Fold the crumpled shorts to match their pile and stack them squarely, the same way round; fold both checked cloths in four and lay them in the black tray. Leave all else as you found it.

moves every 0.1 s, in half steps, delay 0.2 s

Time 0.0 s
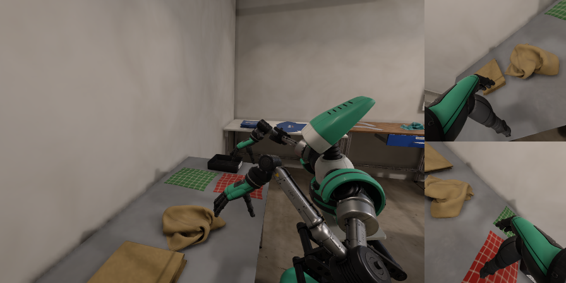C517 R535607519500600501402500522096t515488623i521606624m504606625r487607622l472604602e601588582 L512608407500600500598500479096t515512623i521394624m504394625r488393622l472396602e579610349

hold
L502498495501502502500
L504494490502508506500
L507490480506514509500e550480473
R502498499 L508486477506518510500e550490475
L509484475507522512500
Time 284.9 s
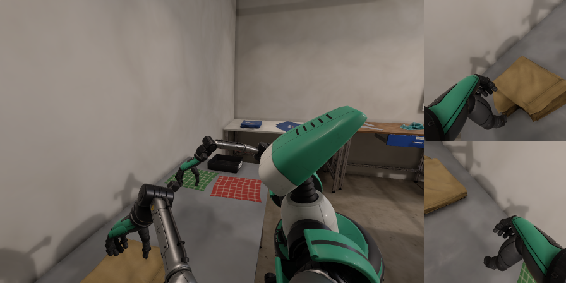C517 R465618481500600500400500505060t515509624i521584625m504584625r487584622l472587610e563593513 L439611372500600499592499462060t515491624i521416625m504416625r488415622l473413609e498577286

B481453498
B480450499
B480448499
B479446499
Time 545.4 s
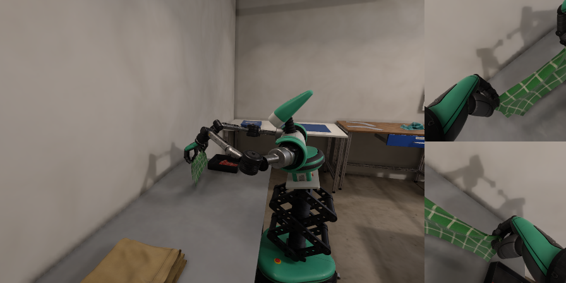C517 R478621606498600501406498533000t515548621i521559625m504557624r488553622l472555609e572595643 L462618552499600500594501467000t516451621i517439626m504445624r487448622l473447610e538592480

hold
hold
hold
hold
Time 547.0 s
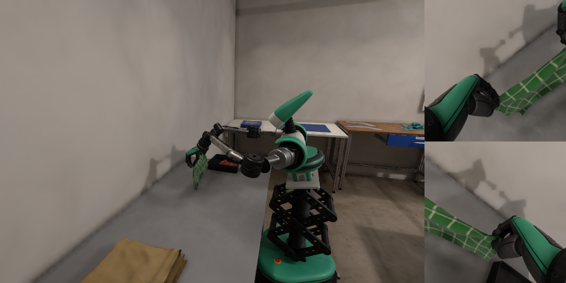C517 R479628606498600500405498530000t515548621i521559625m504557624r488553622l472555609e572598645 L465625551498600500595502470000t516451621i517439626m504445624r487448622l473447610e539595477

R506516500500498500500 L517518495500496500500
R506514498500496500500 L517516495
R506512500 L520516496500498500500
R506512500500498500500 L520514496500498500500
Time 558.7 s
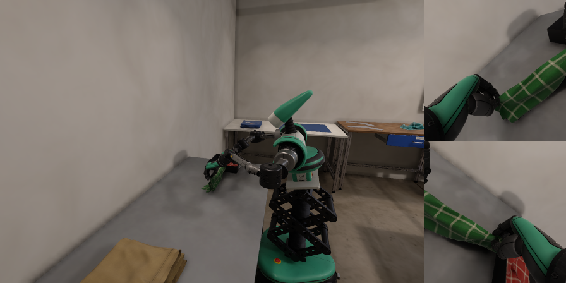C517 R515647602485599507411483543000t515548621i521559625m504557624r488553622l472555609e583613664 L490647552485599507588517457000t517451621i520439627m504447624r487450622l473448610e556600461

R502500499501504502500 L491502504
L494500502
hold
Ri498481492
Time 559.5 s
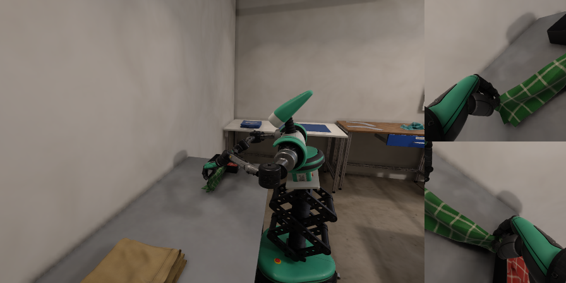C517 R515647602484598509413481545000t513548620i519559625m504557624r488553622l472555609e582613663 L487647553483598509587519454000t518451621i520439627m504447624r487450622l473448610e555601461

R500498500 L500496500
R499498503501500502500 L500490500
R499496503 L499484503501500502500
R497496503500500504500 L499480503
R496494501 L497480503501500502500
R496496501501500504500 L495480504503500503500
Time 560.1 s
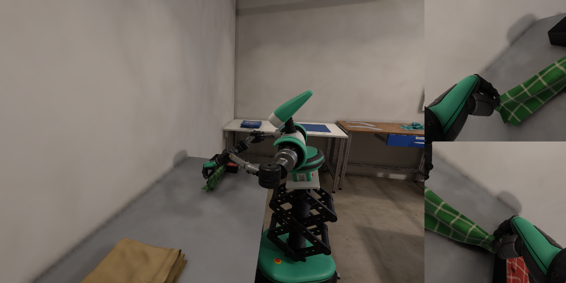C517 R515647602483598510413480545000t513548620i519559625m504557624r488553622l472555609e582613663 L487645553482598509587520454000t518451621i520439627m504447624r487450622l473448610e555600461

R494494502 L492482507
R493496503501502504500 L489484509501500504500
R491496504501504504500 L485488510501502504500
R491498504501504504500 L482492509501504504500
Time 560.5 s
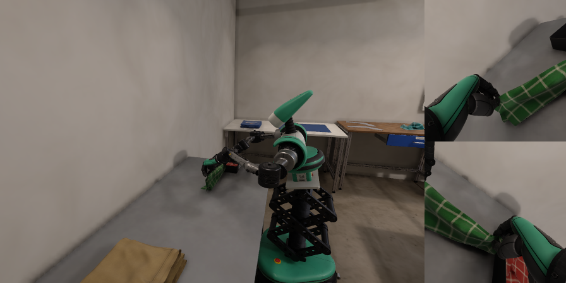C517 R514646603481598510413478545000t513548620i519559625m504557624r488553622l472555609e582612664 L486641554481598510586522455000t518451621i520439627m504447624r487450622l473448610e555600462

R491498504501504504500 L482496509501506504500
R491498504501504504500 L482496509
R491498506501504502500 L482498509501504504500
R491498506501504502500 L482498509
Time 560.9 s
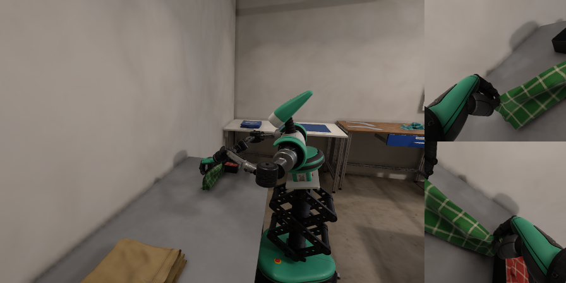C517 R512646603478597512415475547000t513548620i519559625m504557624r488553622l472555609e582612663 L482640556479597512584524452000t517451621i520439627m504447624r487450622l473448610e553600463

L486500508503502501500e490494508
R496500501501502502500 L490498506503502501500
hold
hold
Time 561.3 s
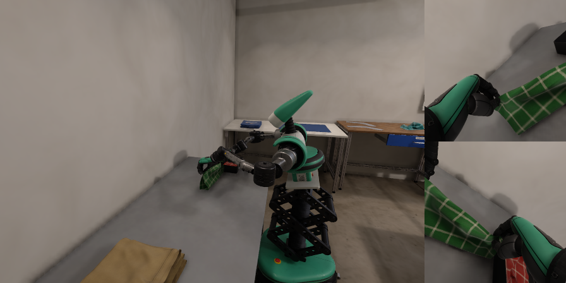C517 R510646604477597512417474549000t514548620i519559625m504557624r488553622l472555609e581612662 L479640558478597513583526451000t517451621i520439627m504447624r487450622l473448610e551600465

hold
hold
R500498500 L496498501
R498498501502502499500 L493500505500502500500
L488500507
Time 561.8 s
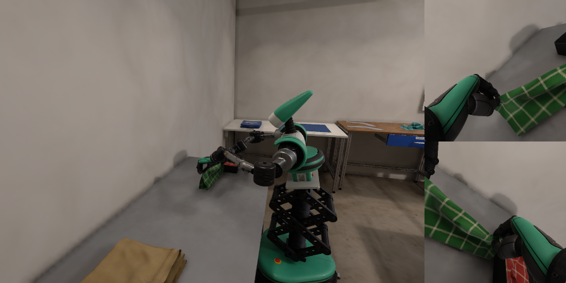C517 R510646604477597513417474549000t514548620i519559625m504557624r488553622l472555609e581612662 L478640558478596514583526451000t518451621i520439627m504447624r487450622l473448610e551599465

R498502501500504500500 L487500510497504499500
R498504501500504500500 L487502510
R500504500 L490508508500504500500
R502504499501502497500 L495514504
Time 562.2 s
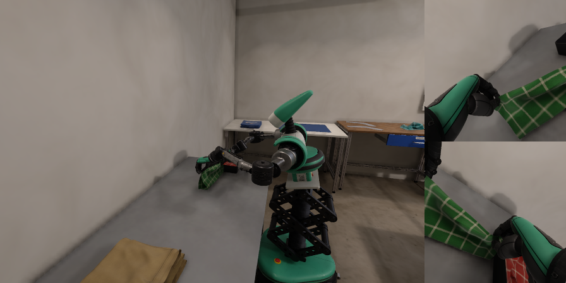C517 R510646604478597513418474551000t514548620i519559625m504557624r488553622l472555609e581612661 L476640560478597513582525449000t518451621i520439627m504447624r487450622l473448610e549599466

R506506498 L501518502
R508506499500500500500 L503520501
R508506499 L504520500
R508506499 L507516497
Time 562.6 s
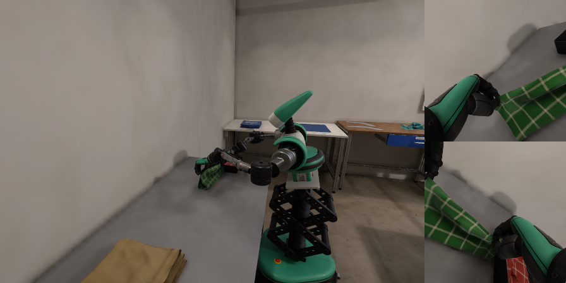C517 R510647604479597514418475551000t514548620i519559625m504557624r488553622l472555609e580613660 L475643561479597514582525448000t517451621i520439627m504447624r487450622l473448610e548600467

R510506498 L513514495500498500500
R510504498500498500500 L514512492
R510504498e502496506 L516510491500498500500
R509504496500498500500 L518508491500498500500
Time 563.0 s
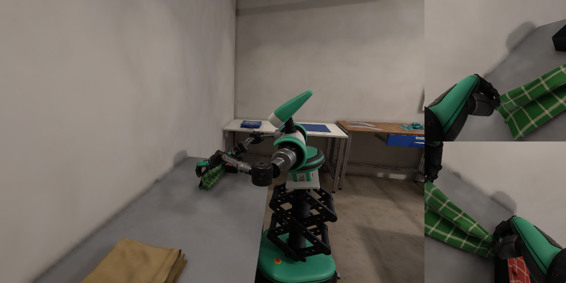C517 R512648604478597514418474551000t514548620i519559625m504557624r488553622l472555609e581614661 L477646560478597514582526449000t517451621i520439627m504447624r487450622l473448610e548601467

R509502496 L518508491
R509504496500498500500 L518508491500498500500
R510504498 L518508491
R510504498500498500500 L518508491500498500500
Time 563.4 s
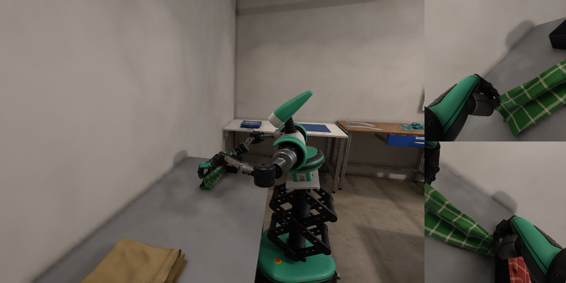C517 R514649603478597514417474550000t514548620i519559625m504557624r488553622l472555609e581613662 L480648558478597513582526450000t517451621i520439627m504447624r487450622l473448610e551601465

R510502498 L516506491
R509504496500498500500 L516506491500498500500
R509504496 L519506493
R509502496500498500500 L519508493500498500500
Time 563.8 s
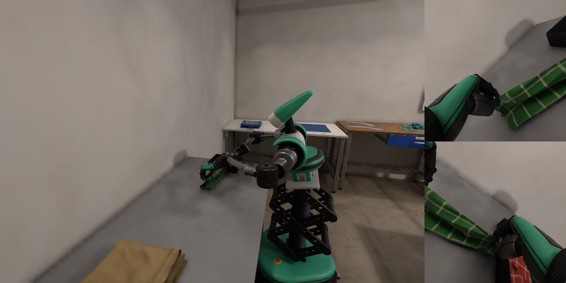C517 R516650603478597513417474549000t514548620i519559625m504557624r488553622l472555609e582614662 L483650556478597513583526451000t518451621i520439627m504447624r487450622l473448610e553601463

R512502497 L519506493
R510502498 L514504492
R507502497 L511502496
R504500499500498500500 L506502498499498498500
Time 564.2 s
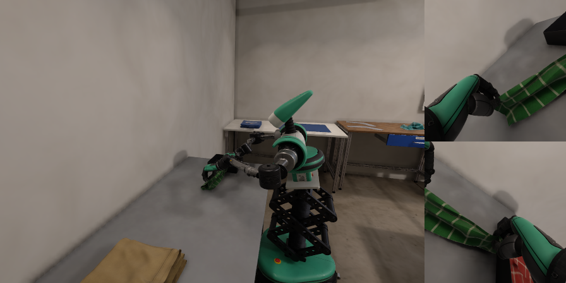C517 R518651602478597513416474548000t514548620i519559625m504557624r488553622l472555609e582615663 L487651555478597513584526452000t518451621i520439627m504447624r487450622l473448610e556601461

hold
L500498500500500500500
L500498500
hold
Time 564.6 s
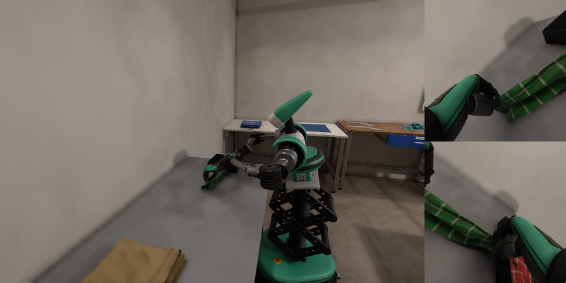C517 R518651602478597513416474547000t514548620i519559625m504557624r488553622l472555609e583615663 L488652554478597512584525452000t518451621i520439627m504447624r487450622l473448610e556601461

hold
R503498501 L504500500
R505498502 L509500501
R510498503 L513500499500498500500
R512500504 L517502500501498502500
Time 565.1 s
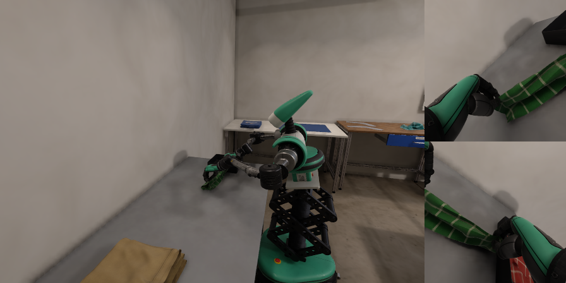C517 R518651602478597513416474547000t514548620i519559625m504557624r488553622l472555609e583615663 L488652554478597513584525452000t518451621i520439627m504447624r487450622l473448610e557601460

R512500504500498500500 L519502499
R512498504 L521504498500498500500
R510498504 L519502499500498500500
R510498503 L518502497500498500500
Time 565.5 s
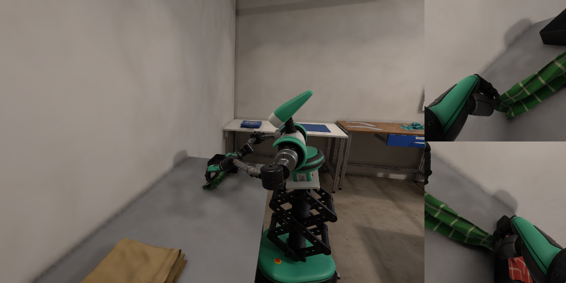C517 R521651603477597513416474547000t514548620i519559625m504557624r488553622l472555609e584615664 L492652554477597513584526453000t518451621i520439627m504447624r487450622l473448610e558601460

R509498501500498500500 L518502497
R509498501 L520504496500498500500
R509498501500498500500 L520504496
R509498501500498500500 L517502495500498500500
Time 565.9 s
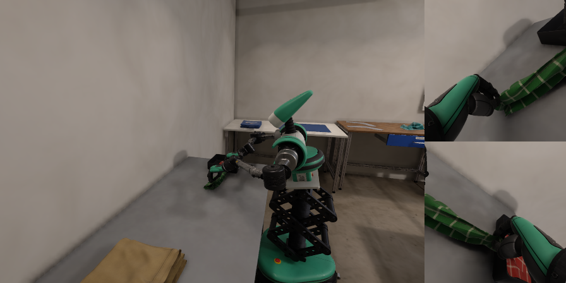C517 R522651603477597513415474546000t514548620i519559625m504557624r488553622l472555609e585615666 L495653554477597512585526454000t518451621i520439627m504447624r487450622l473448610e560601459

R506498500 L513502495500498500500
R504500500500498500500 L511502496
hold
hold
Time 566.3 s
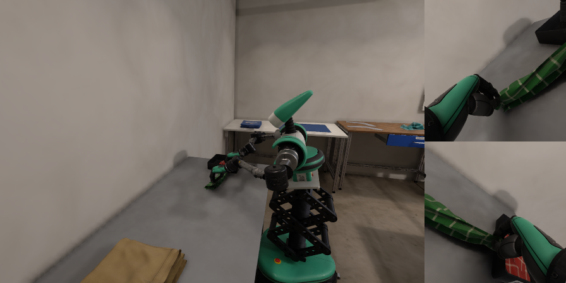C517 R524650603477597512415474545000t514548620i519559625m504557624r488553622l472555609e585615667 L498653553476596512585526455000t518451621i520439627m504447624r487450622l473448610e562601457

hold
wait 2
R499498498 L500496500
R499496498499500498500 L499492498499500498500
R499494496 L497488497
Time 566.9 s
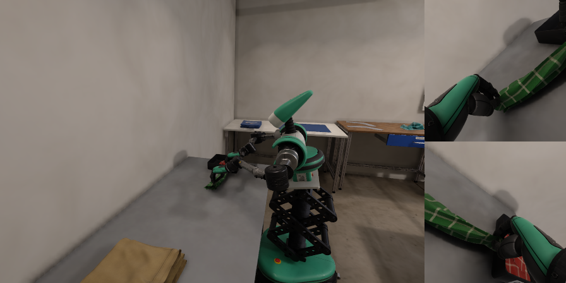C517 R524651603477597512414474545000t514548620i519559625m504557624r488553622l472555609e586615667 L499654553477597512586526455000t518451621i520439627m504447624r487450622l473448610e562601457

R498494494499500498500 L496486495499498498500
R496494495497500499500e497492497 L496484495499498496500
R496494495497498497500 L495484493
R496494495 L495482493499500496500
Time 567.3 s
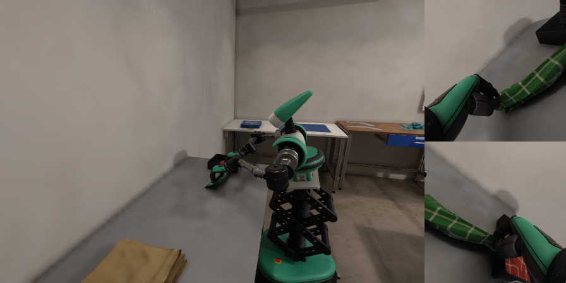C517 R524650602478597512414475545000t514548620i519559625m504557624r488553622l472555609e585615666 L498652552478597511586525456000t518451621i520439627m504447624r487450622l473448610e562601457

R498494494 L498484494
R498494494499500498500 L496484495499498498500
R498494494499500496500 L496486495499498498500
R496496495 L496486495
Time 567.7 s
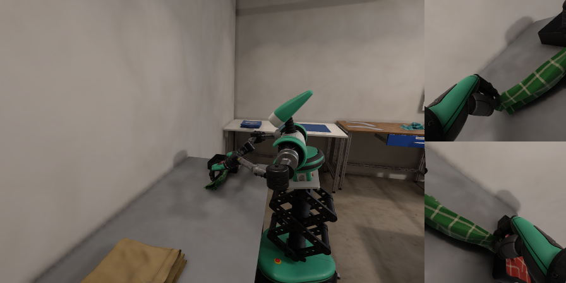C517 R523649601480597510413477544000t514548620i519559625m504557624r488553622l472555609e584614666 L498648551480597510587522456000t518451621i520439627m504447624r487450622l473448610e563600457

R497496497 L497490497497500499500
L499494498
hold
hold
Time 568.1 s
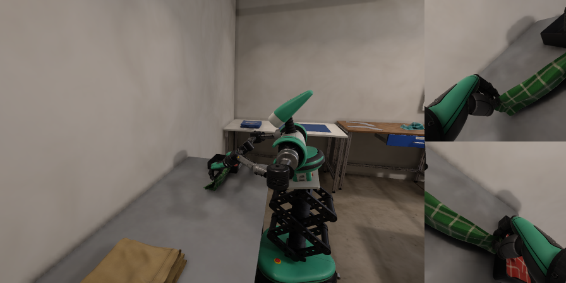C517 R522648600481598509413479544000t514548620i519559625m504557624r488553622l472555609e584614665 L497646550481598510587521456000t518451621i520439627m504447624r487450622l473448610e563600457

hold
R502500499499498498500 L504500499
R503500497 L507500497499498498500
R505500496499498498500 L512502493
R509500494499496498500 L516502491499498498500
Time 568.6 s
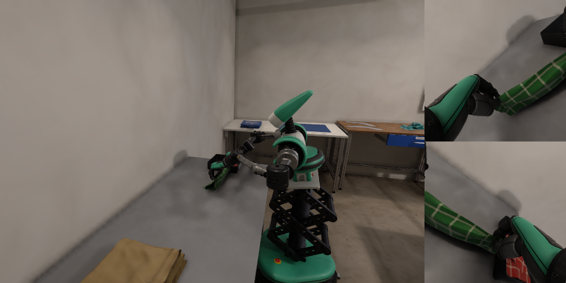C517 R522648600482598509412480544000t514548620i519559625m504557624r488553622l472555609e584614665 L497646550481598509587521456000t518451621i520439627m504447624r487450622l473448610e563600457

R509502494 L518504491499498498500
R510502494499498498500 L518506491499498498500
R510506494 L513510490
R510508494 L511512491
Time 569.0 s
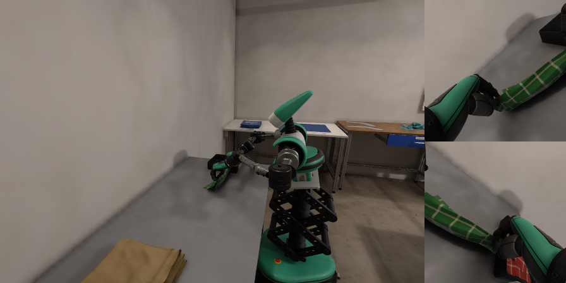C517 R524648599483598508411481542000t514548620i519559625m504557624r488553622l472555609e584614665 L500647548483598508588519458000t518451621i520439627m504447624r487450622l473448610e565600456

R510512494500498500500 L510514494
R510512494 L510516494
R509512494 L509518494500498500500
R508512493 L509518494
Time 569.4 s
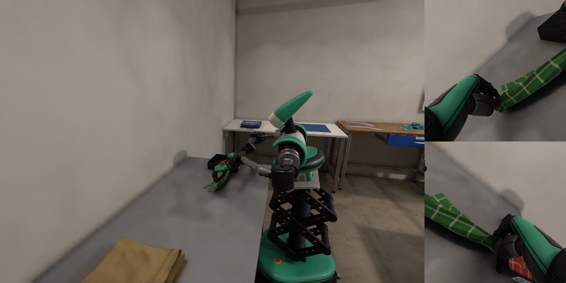C517 R526650598483598508411481541000t514548620i519559625m504557624r488553622l472555609e584615665 L503649547483598508589519458000t518451621i520439627m504447624r487450622l473448610e568599454

R508514493 L509518494
R509514494 L509518494
R509514494 L509518494
R509514494 L509516494500502500500
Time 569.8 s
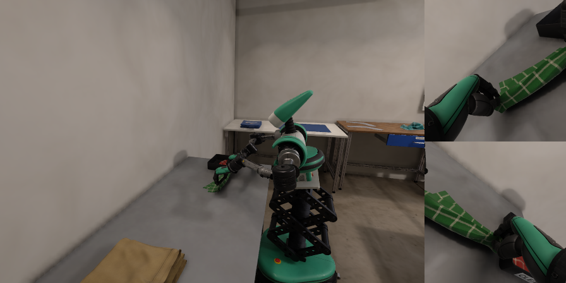C517 R527653597483598508411481541000t514548620i519559625m504557624r488553622l472555609e584617664 L504653545483598508589519459000t518451621i520439627m504447624r487450622l473448610e569599454

R508516493500502500500 L506516493
R509516494e498502494 L506518493
R509516494 L506520493
R507514495 L505518496e503508497
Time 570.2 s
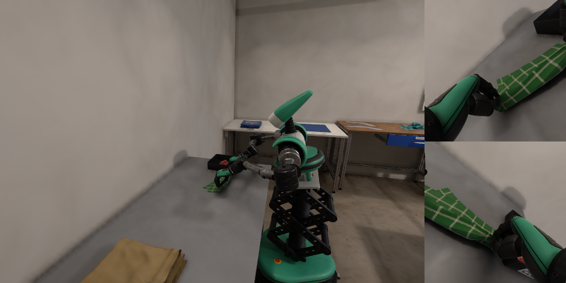C517 R529656596483598508411481542000t513548620i519559625m504557624r488553622l472555609e584618663 L506656544483598508589519458000t518451621i520439627m504447624r487450622l473448610e571599453

R507514495 L505514496
R503510497 L502510499
R501504497 L502506499
hold
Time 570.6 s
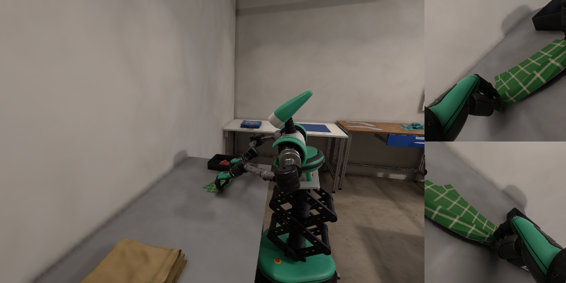C517 R530659594483598508411481542000t514548620i519559625m504557624r488553622l472555609e584619663 L507660543483598508589519458000t518451621i520439627m504447624r487450622l473448610e572600453

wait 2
Lt501481490i500520492m501504498r500498500l499498500
Lt499498498i500509496m500496500r500492500l500494500
Lt498517502i500496498m500487501r500484501l499486500
Lt497525503i500491499m500484501r500487500l500486500
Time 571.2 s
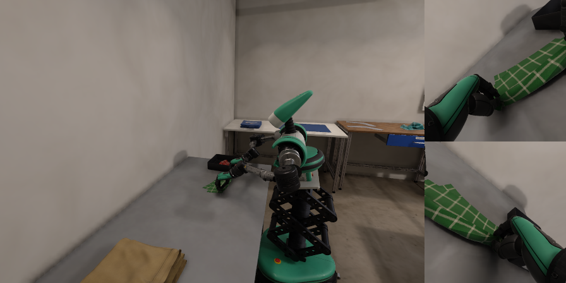C517 R530660594483598508411481542000t513548620i519559625m504557624r488553622l472555609e584620662 L507661543483598508589519458000t518451621i521439627m504447624r487449622l472447609e572600453

Lt497527503i500490499m500486501l499488500
Lt499514502i500493501m500494501r500493499l501492500
Lt499504501i500498500m500499500r500495500
hold
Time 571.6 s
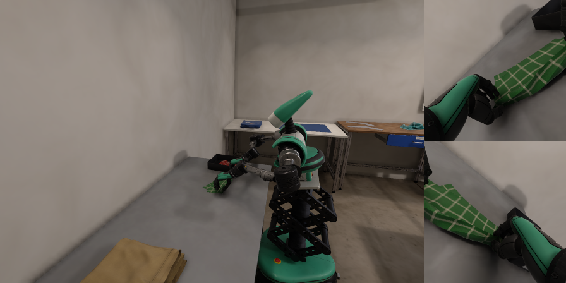C517 R530660594483598508411481542000t513548620i519559625m504557624r488553622l472555609e584620662 L507661543483598508589519458029t515475624i521431625m504430625r487435622l472431610e572600453

hold
Lt500499500
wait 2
L500494500
L500488500
L500482500
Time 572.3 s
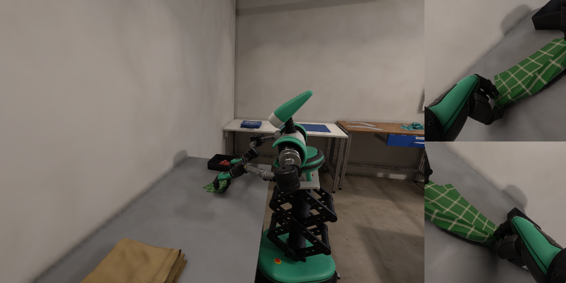C517 R530660594483598508411481542000t513548620i519559625m504557624r488553622l472555609e584620662 L507661543483598508589519458030t515476625i521430625m504431625r487430622l473428610e572600453

L500480500
L498482501
hold
L500496500
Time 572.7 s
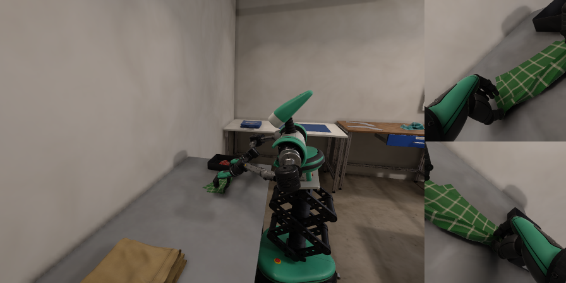C517 R530660594483598508411481542000t513548620i519559625m504557624r488553622l472555609e584620662 L507658543483598508589519458030t515476625i521430625m504431625r487430622l473428610e572600453

hold
hold
L496494500499502496500
L489490500494502491500
L479488502491502489500
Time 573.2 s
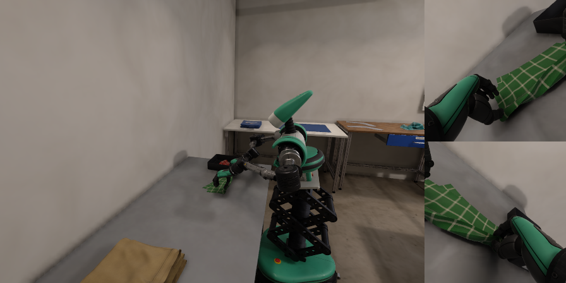C517 R530660594483598508411481542000t513548620i519559625m504557624r488553622l472555609e584620662 L506656543483598508589519458030t515476625i521430625m504431625r487430622l473428610e572600453

L475488503488500486500
L471492503485500484500
L472496505485502484500
L470500506485502484500
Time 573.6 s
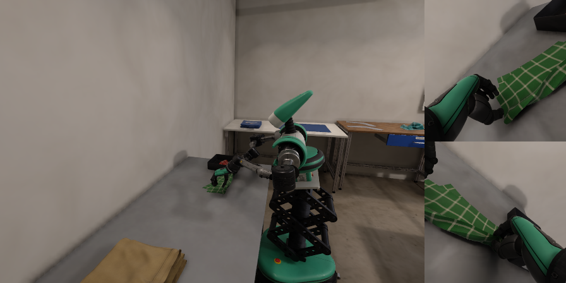C517 R530660594483598508411481542000t513548620i519559625m504557624r488553622l472555609e584620662 L503655543490599503589510456030t515476625i521430625m504431625r487430622l473428610e567600455

L470504506485500484500
L470508506483500485500
L470514506483502485500
L470518506485502484500
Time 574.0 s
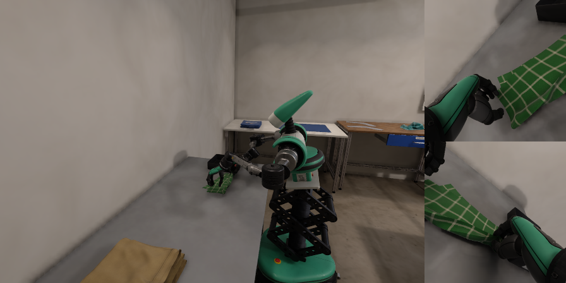C517 R530660594483598508411481542000t513548620i519559625m504557624r488553622l472555609e584620662 L498654544502600493589495455030t515476625i521430625m504431625r487430622l473428610e557601460

L470520506486500486500e459498536
L476518505489500489500
L484514504491500493500
L494510500
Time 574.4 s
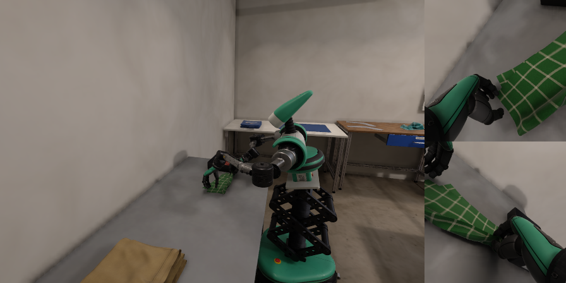C517 R530660594483598508411481542000t514548620i519559625m504557624r488553622l472555609e584620662 L492658545513598482587480456030t515476625i521430625m504431625r487430622l473428610e548601467

hold
hold
hold
L501502497
